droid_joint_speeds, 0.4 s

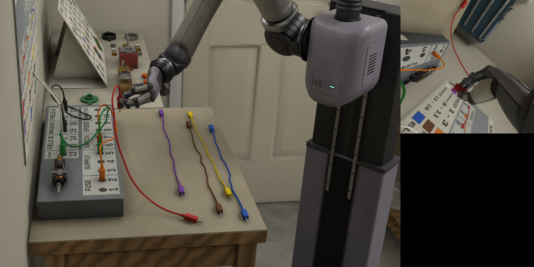R joints 147 7 -24 122 -39 59 -62, 556 -298 1090, 83 -49 -26, 49 87 -7, 8, tips 12 28 105, 20 48 106, 6 49 105, -8 36 47. Torso joints 818. Base. Camera 1588 753 1700, -71 -56 -42, -64 77 5

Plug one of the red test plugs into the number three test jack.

[-0.66, -0.01, 0.24, -0.52, 0.63, 0.12, -0.14, 1.00, 0.000, 0.000, 0.000, 0.000, 0.000, 0.000, 0.000, 0.000, 0.000, 0.000, 0.000, 0.000, 0.000, 0.000, 0.000, 0.000]
